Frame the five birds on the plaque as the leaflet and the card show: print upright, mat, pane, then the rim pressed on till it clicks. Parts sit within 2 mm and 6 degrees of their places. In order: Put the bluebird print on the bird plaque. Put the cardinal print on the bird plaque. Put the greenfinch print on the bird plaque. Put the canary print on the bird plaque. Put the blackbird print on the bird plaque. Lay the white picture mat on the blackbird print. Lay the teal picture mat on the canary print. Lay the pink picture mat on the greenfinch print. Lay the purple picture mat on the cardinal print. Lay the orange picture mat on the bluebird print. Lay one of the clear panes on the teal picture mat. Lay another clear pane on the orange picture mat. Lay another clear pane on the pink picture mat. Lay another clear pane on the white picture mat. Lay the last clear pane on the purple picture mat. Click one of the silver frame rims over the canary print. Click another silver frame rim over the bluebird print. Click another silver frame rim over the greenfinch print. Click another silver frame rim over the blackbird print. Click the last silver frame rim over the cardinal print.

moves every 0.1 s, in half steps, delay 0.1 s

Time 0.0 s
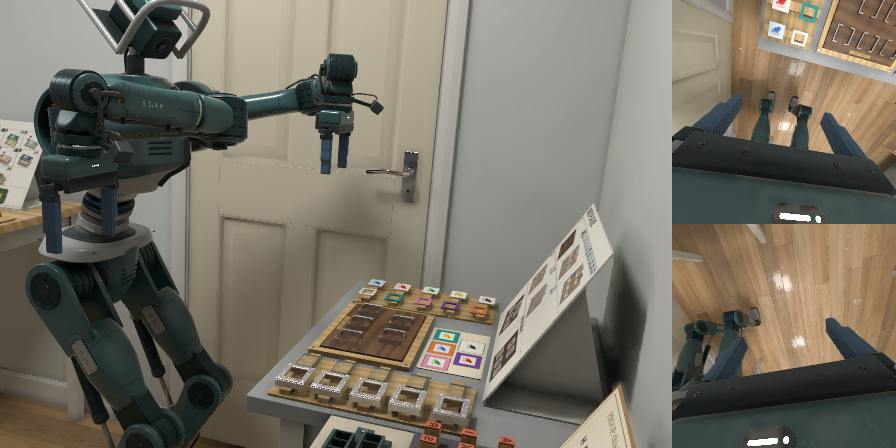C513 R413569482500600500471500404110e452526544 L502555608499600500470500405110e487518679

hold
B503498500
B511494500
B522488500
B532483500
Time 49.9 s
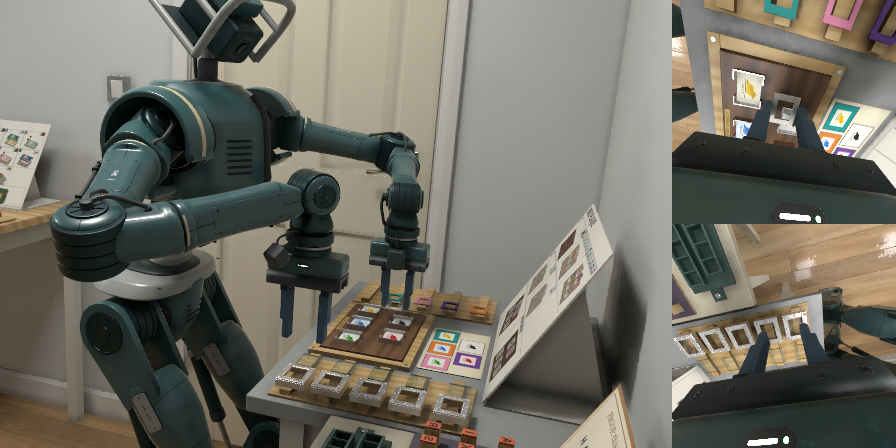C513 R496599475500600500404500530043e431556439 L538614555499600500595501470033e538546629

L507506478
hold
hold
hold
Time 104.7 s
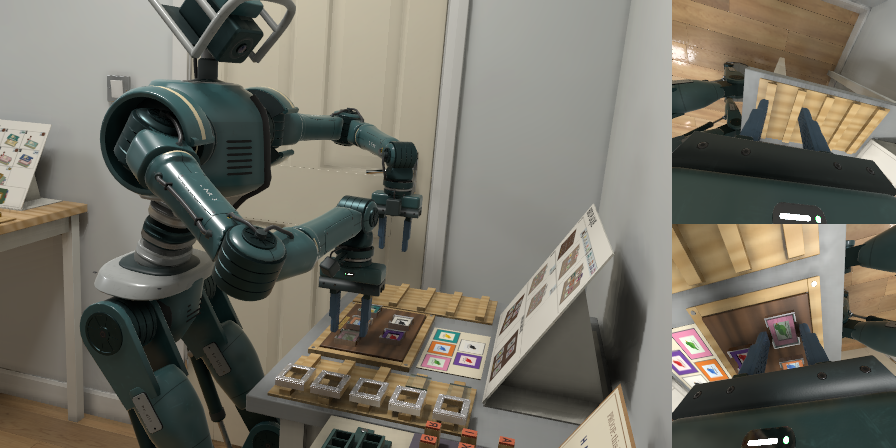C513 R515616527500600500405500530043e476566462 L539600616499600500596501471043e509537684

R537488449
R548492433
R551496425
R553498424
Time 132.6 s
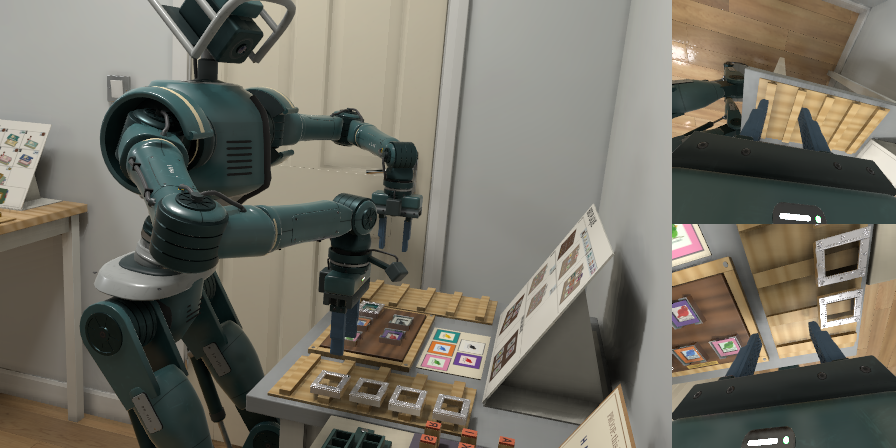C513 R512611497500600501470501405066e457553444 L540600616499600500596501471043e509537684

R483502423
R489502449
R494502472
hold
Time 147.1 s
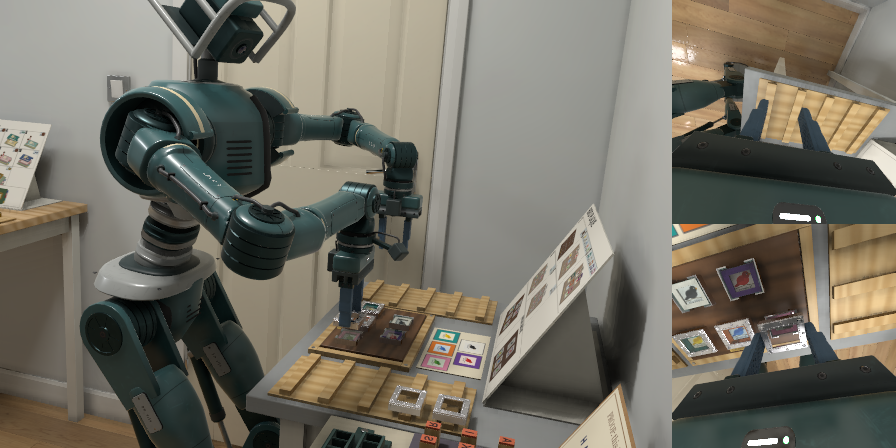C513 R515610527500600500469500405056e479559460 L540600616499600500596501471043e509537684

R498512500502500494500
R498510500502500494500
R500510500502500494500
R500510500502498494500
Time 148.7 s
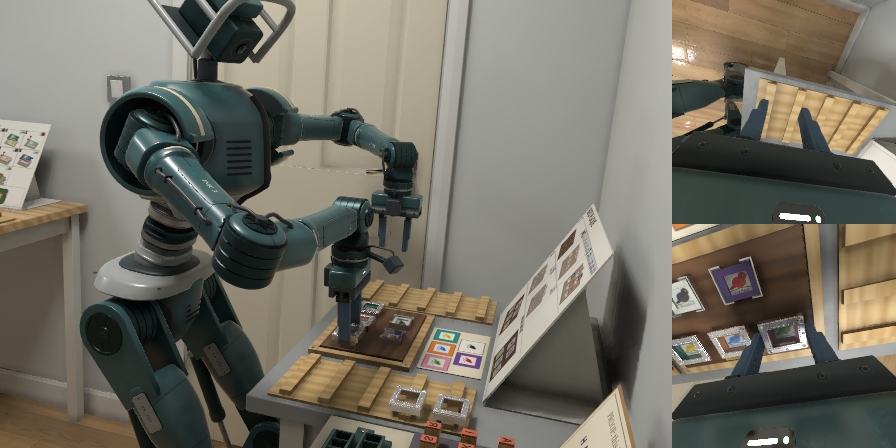C513 R515617527504600502470503405056e477562460 L539600616499600500596501471043e509537684

R500504502
hold
hold
hold
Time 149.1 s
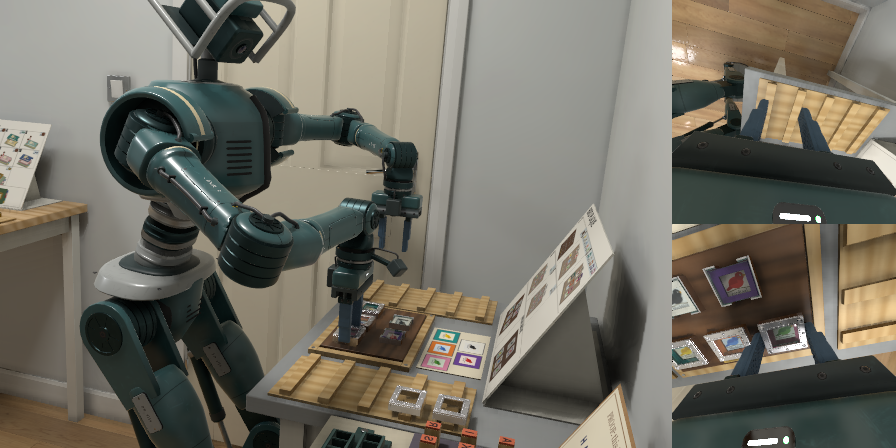C513 R515617527500600500469500405056e478562461 L540600616499600500596501471043e509537684

R500506500
R500510500
R500514500
R500516500
R500522500
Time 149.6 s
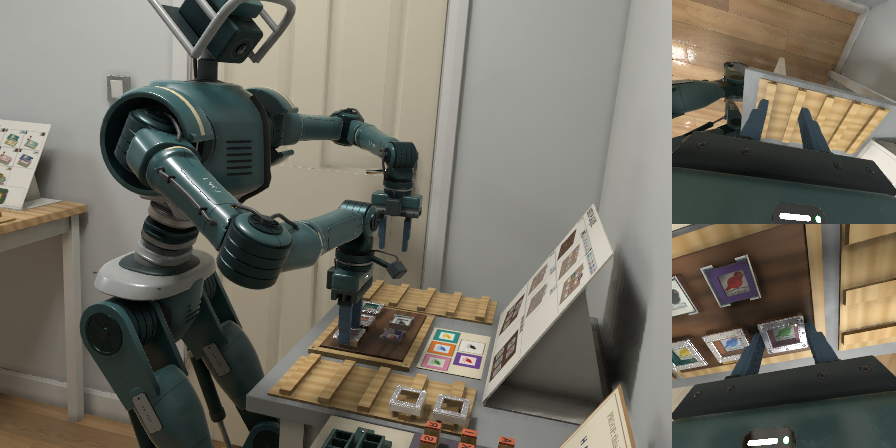C513 R515618527501600500470500405056e478563461 L539600616499600500596501471043e509537684

R500526500
hold
hold
hold
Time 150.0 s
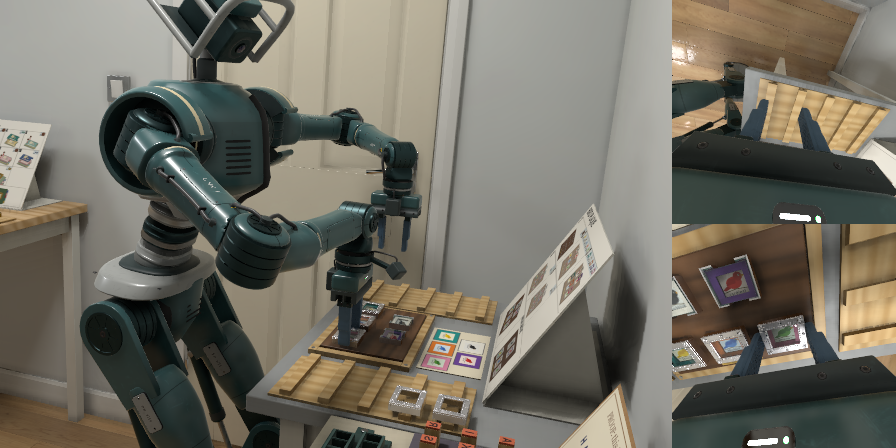C513 R515619527501600500470500405057e478563461 L539600616499600500596501471043e509537684

R500516502
R500508502
R500502502
R500498502
hold
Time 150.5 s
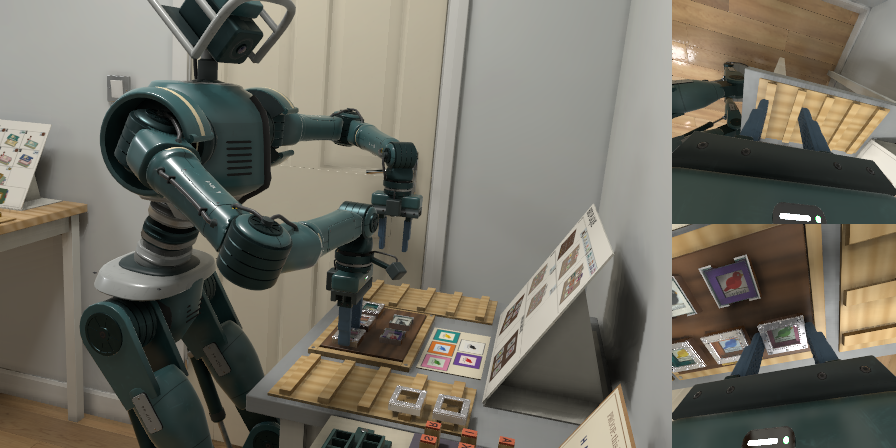C513 R515619527501600500470500405056e478563461 L540600616499600500596501471043e509537684

hold
R500498502500500502510
hold
hold
hold
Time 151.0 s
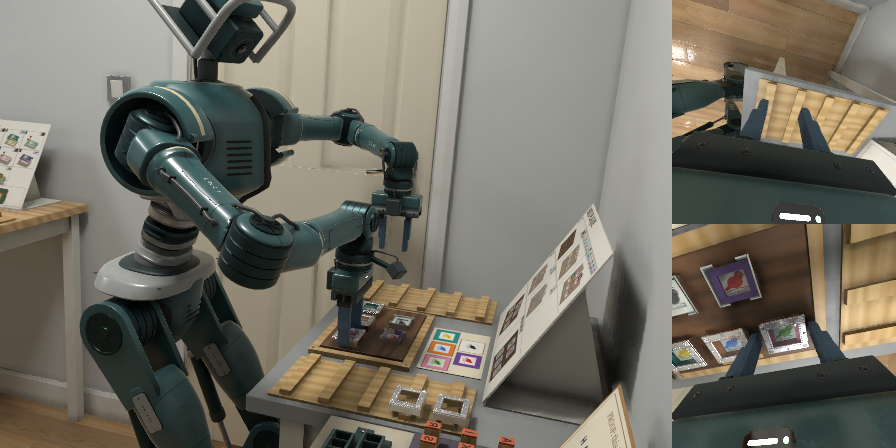C513 R515619527500600500470500405066e478563461 L540600616499600500596501471043e509537684

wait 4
R500500498
hold
hold
hold
R500484500
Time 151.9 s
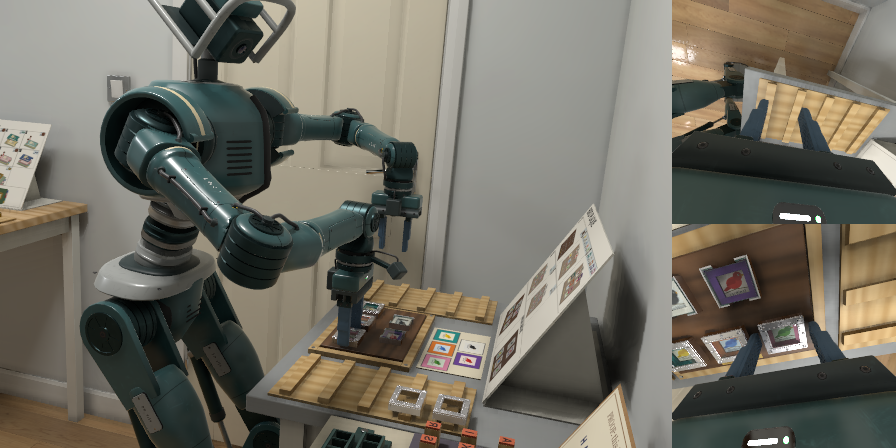C513 R515619527500600500469500405066e478563461 L540600616499600500596501471043e509537684

R502468496
R507464484
R512474465
R522482438
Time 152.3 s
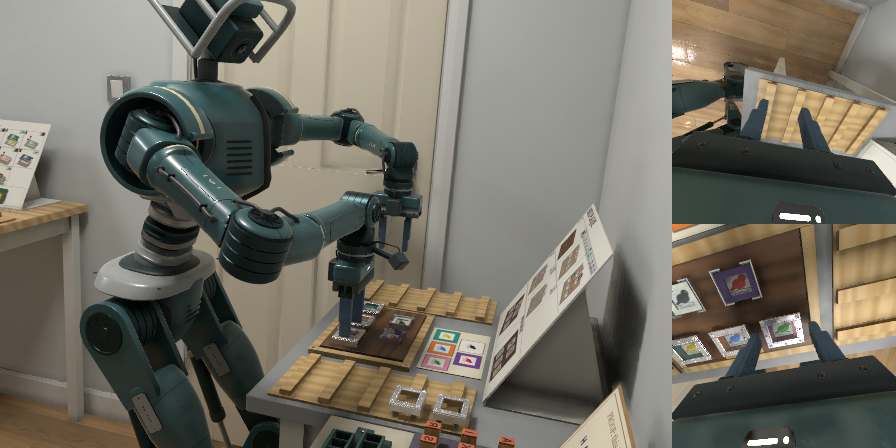C513 R516613526500600500470500405066e478560460 L540600616499600500596501471043e509537684

R531490418
R532496410
R534498408
R532500408
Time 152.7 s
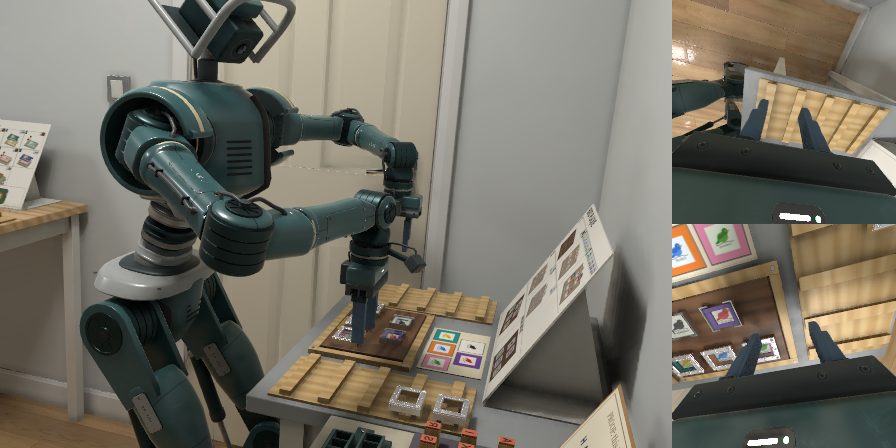C513 R522611510500600500470500405066e472556453 L540600616499600500596501471043e509537684

R532500410
R534500408
R534500410
R534502410
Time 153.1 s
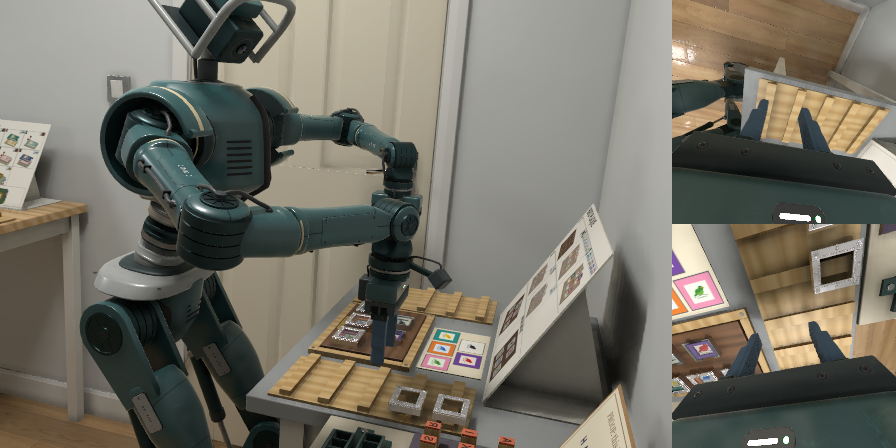C513 R529611490500600500470500405066e466553448 L540600616499600500596501471043e509537684

R532502412
R523502428
R517502451
R508502475
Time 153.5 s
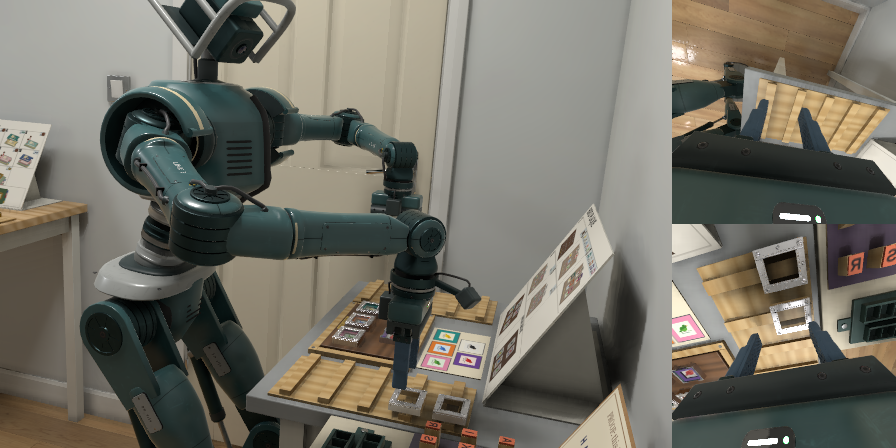C513 R535611472500600500470500405066e464551447 L540600616499600500596501471043e509537684

hold
hold
hold
R500512502500502500500
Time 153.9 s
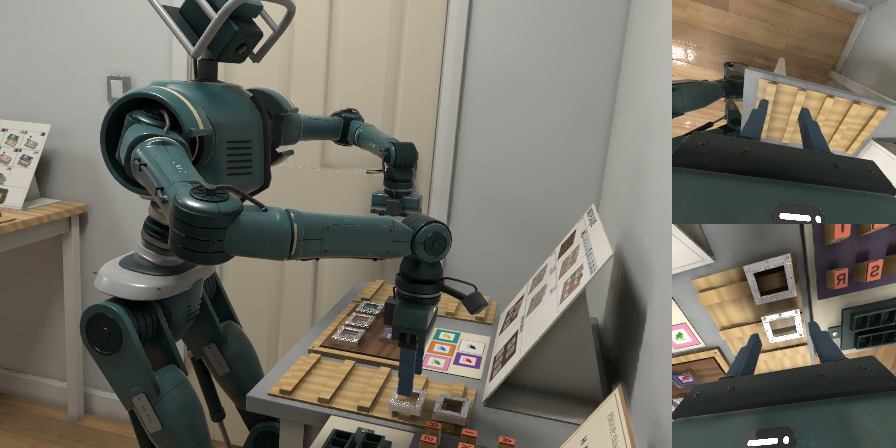C513 R536611469500600500470500405066e464551447 L540600616499600500596501471043e509537684

R500522502
R500526502
R500524502
R500522502
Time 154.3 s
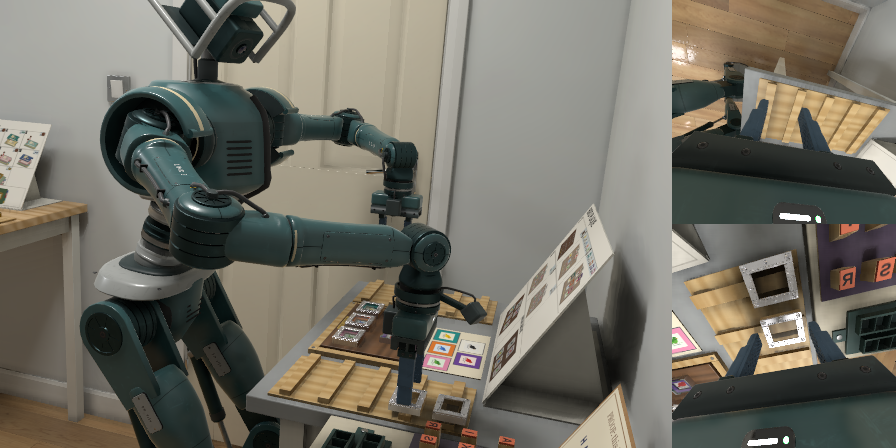C513 R536615469500600500469500405066e464553447 L540600616499600500596501471043e509537684

R500516500
R500510500
hold
R500502500
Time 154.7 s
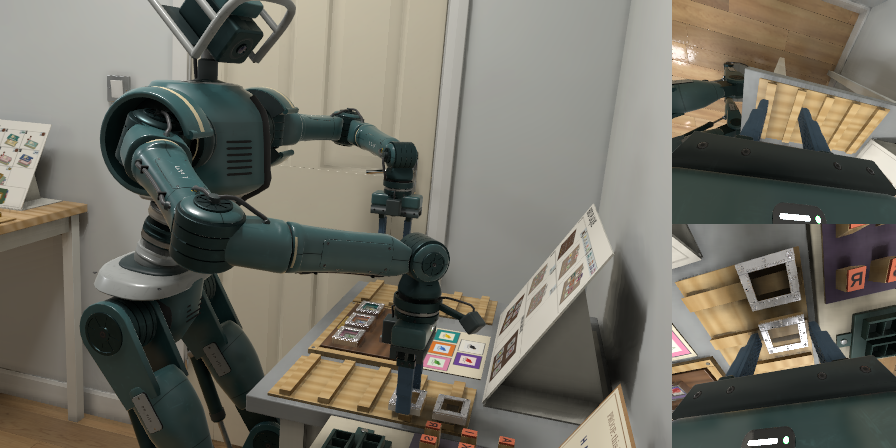C513 R536618470500600500469500405066e464554448 L540600616499600500596501471043e509537684

R500500498500500500481
hold
R500500500
hold
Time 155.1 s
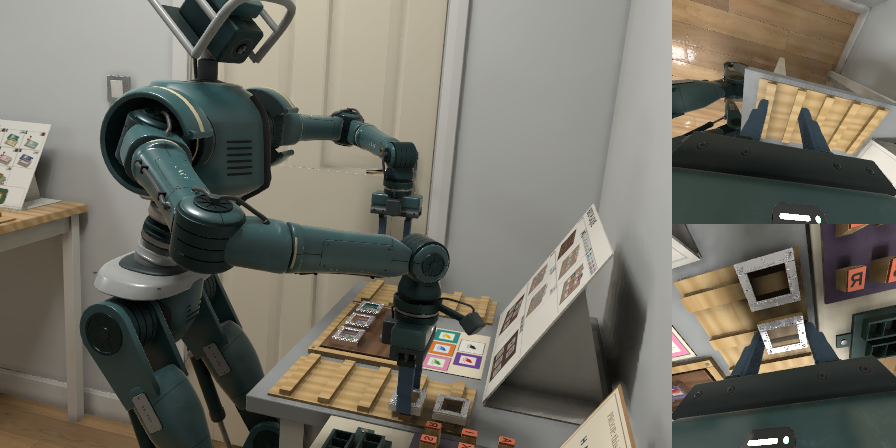C513 R536619470500600500469500405057e464554448 L540600616499600500596501471043e509537684

hold
hold
R500482500
R500466504
R503462520
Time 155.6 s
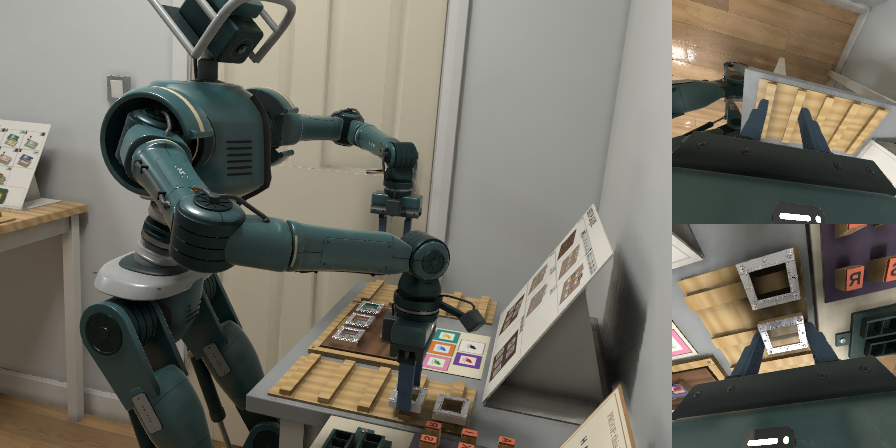C513 R536616470500600500469500405056e464554448 L540600616499600500596501471043e509537684

R503472542
R505480572
R506486596
R507494608
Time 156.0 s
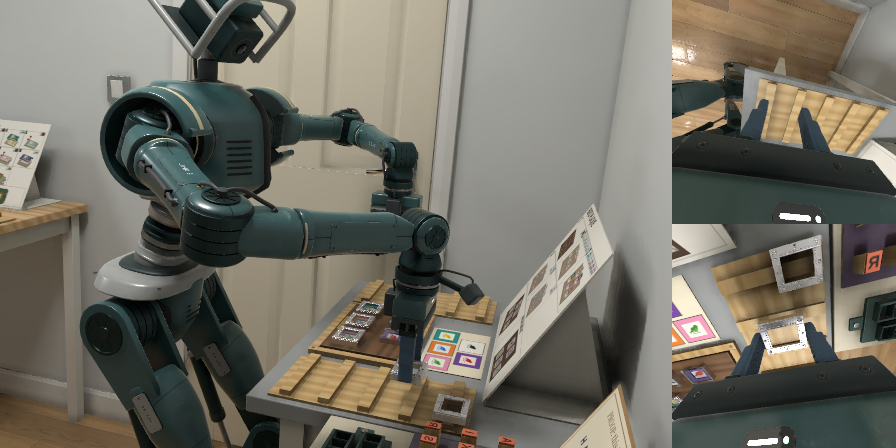C513 R537611481500600500469500405056e467552449 L540600616499600500596501471043e509537684

R507498608
R507500608
R507500608
R507500608
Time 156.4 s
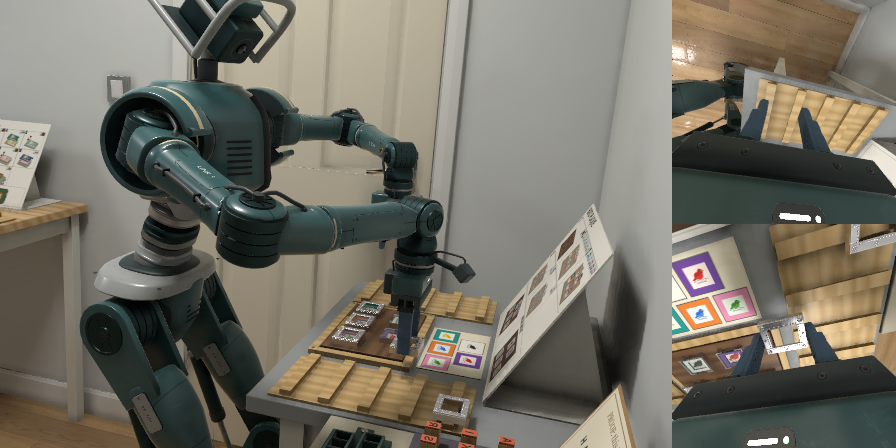C513 R538610504500600500469500405056e477554457 L540600616499600500596501471043e509537684

R507500608
R507500608
R507500608
R507500608
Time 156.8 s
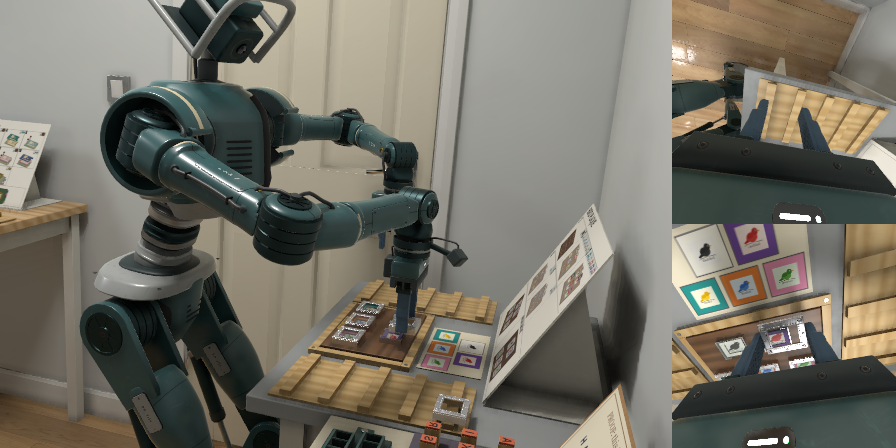C513 R540610527500600500469500405056e488556470 L540600616499600500596501471043e509537684

R507500604
R505498582
R504498556
R502500528
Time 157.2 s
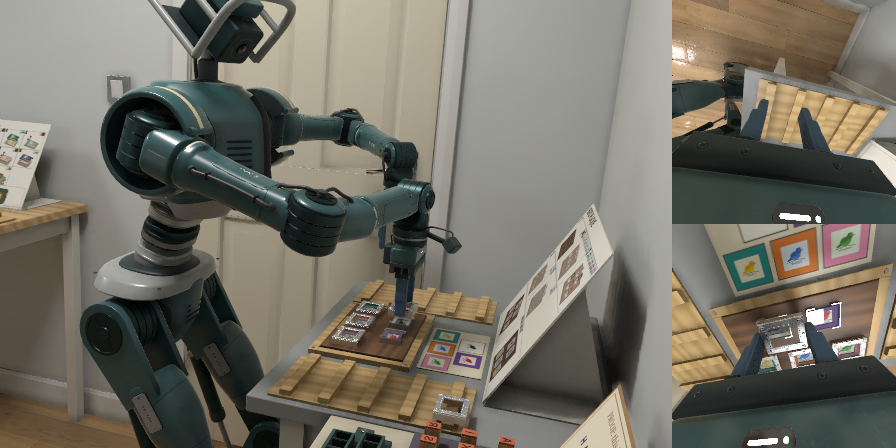C513 R541610547500600500469500405056e496557485 L540600616499600500596501471043e509537684

R501500510
hold
hold
R500502500502500498500
R500506500502498496500
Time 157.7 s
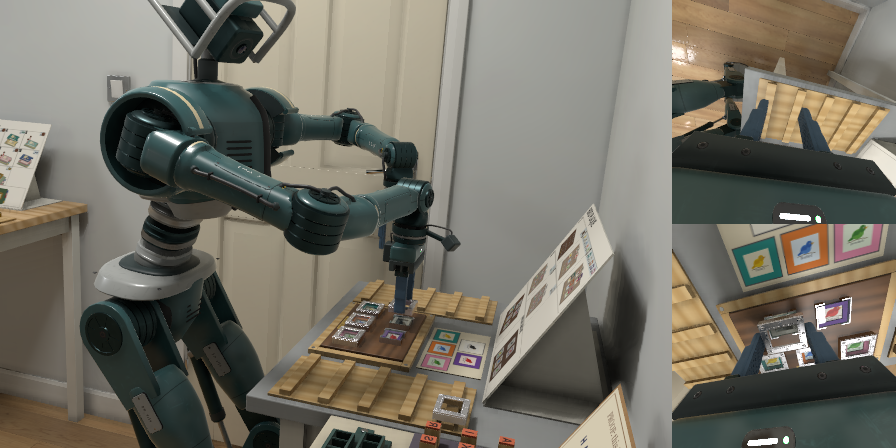C513 R541610549500600500469500405056e497557487 L540600616499600500596501471043e509537684

R498510500502498494500
R498512500503500492500
R498512500503500492500
R498512500
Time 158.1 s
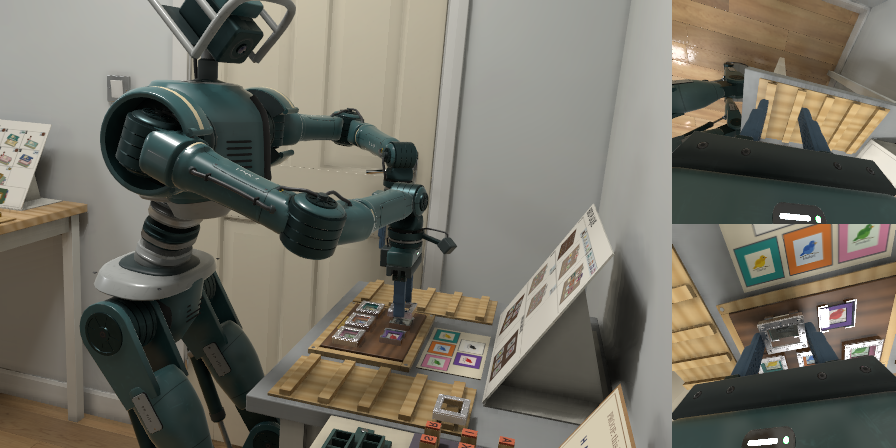C513 R541612549505600502469504405056e496558486 L540600616499600500596501471043e509537684

R500510502502500496500
R500510500502500496500
R500510500502500496500
R500510500
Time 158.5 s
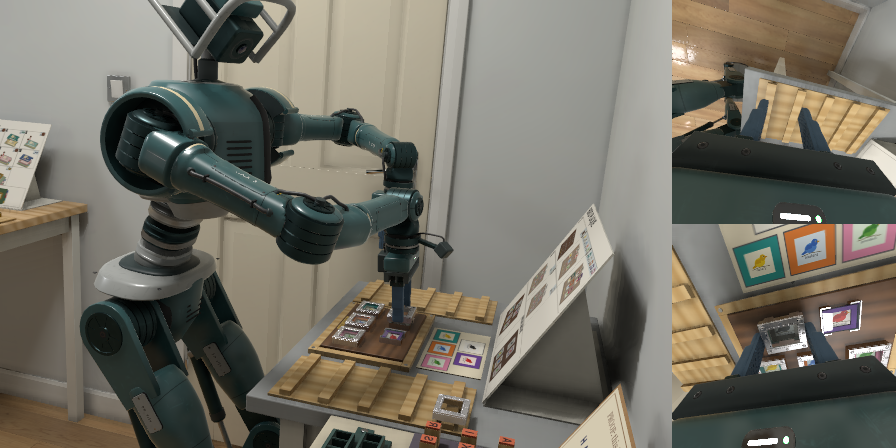C513 R541615549508600503470506405056e495560484 L540600616499600500596501471043e509537684

R500506500
R502504500
R504502502
R504502504
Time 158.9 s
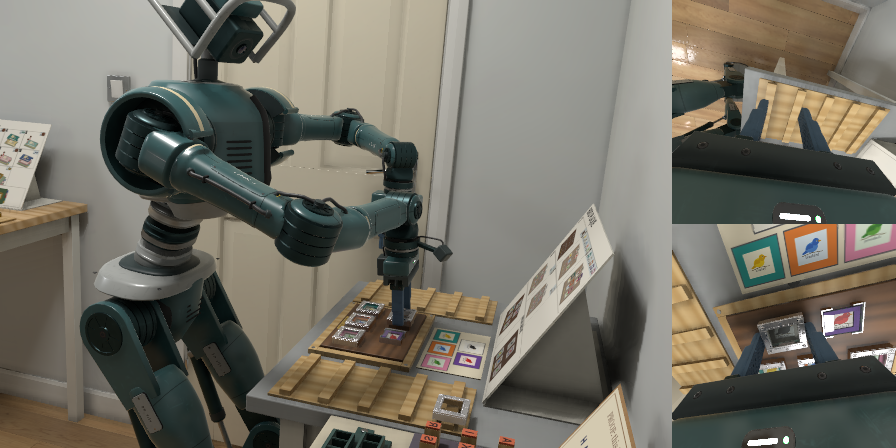C513 R541616549509600504470506405056e495560484 L540600616499600500596501471043e509537684

R504502502498500504500
R504502502497500508500
R504506502497500510500
R502506502497500508500
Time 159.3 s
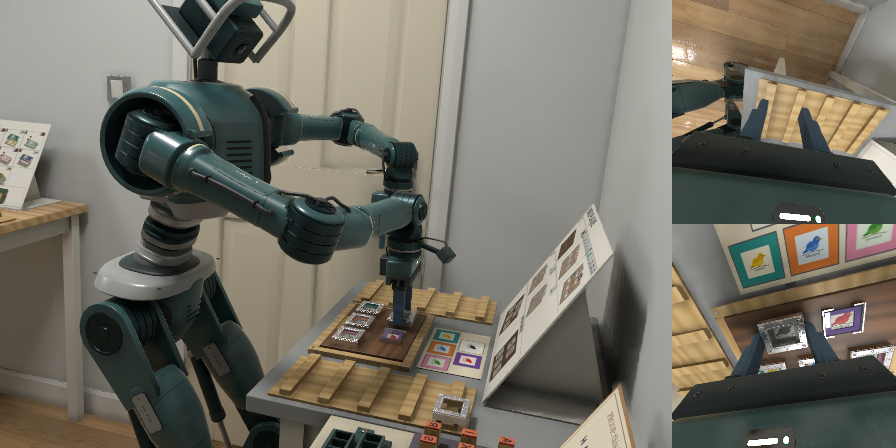C513 R541617550504600502469503405056e496560486 L539600616499600500596501471043e509537684

R502506502498500504500
hold
hold
hold
R502504500
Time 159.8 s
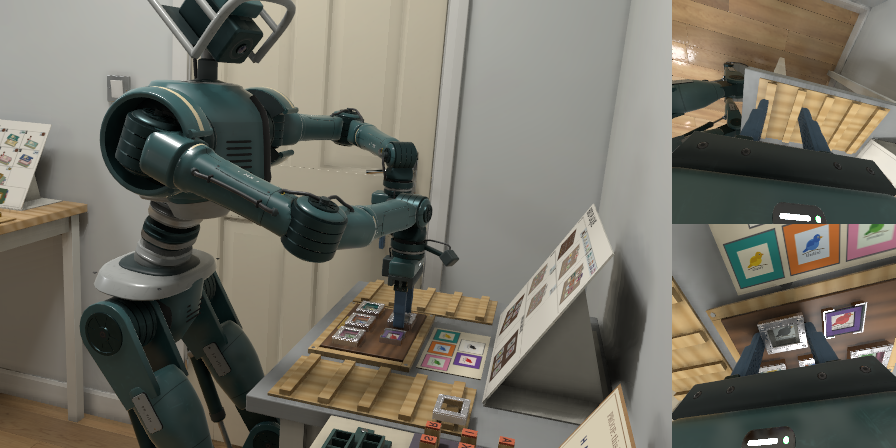C513 R541618550500600500469500405056e497560488 L539600616499600500596501471043e509537684

R502510500
R502516500
R502518500
R502522500
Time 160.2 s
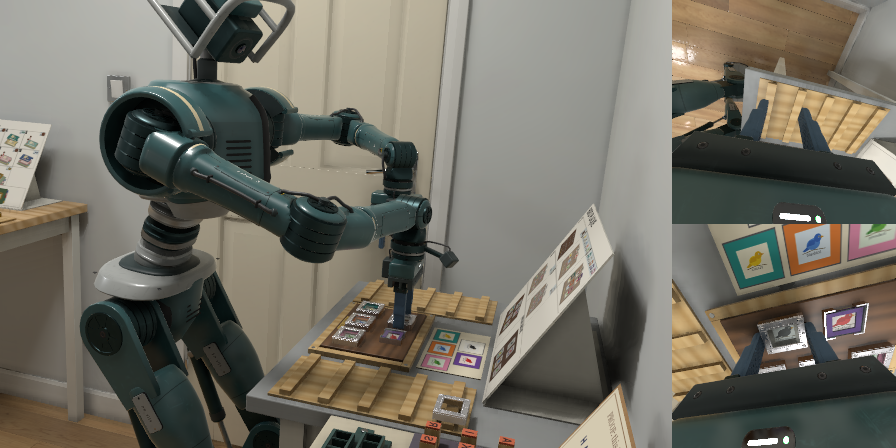C513 R541618550500600500469501405056e497560488 L539600616500600500596501471043e509537684

R502526500
R502528500
hold
hold
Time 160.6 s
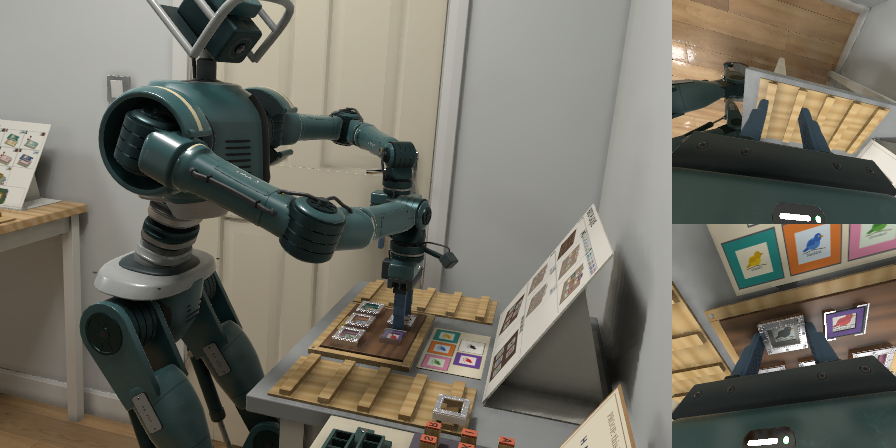C513 R541619550501600500469501405057e496561489 L539600616500600500596500471043e509537684

hold
R502516502
R502508502
R502502502
R502498502
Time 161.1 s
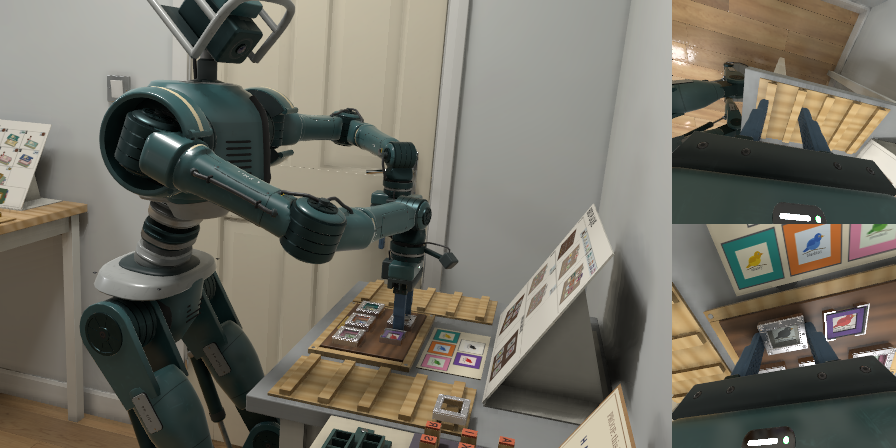C513 R541619550501600500469500405056e497561489 L539600616499600500596501471043e509537684

hold
hold
R500500500500500500500
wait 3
R500500500500500500510
hold
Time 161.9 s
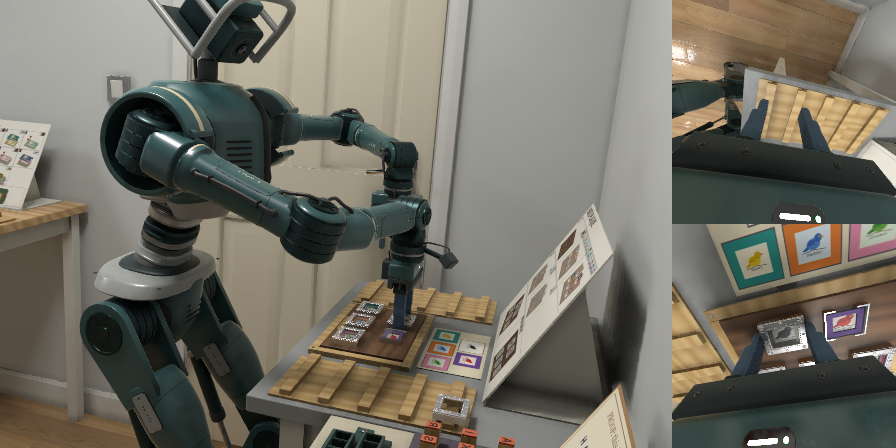C513 R541619550501600500469500405056e496560488 L540600616499600500596501471043e509537684

hold
hold
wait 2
R500482500
R500466498
